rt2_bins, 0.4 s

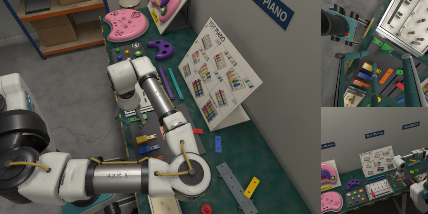R 378 -14 56, 1 2 -100, 98 -17 1, 43, tips 0 -28 199, 24 14 200, -24 14 200. Base. Camera 304 -490 812, 22 54 -82, 90 -44 -5

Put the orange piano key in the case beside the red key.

0 115 50 126 128 128 128 193 128 128 128 128 128 128 128 128 128 128 128 128
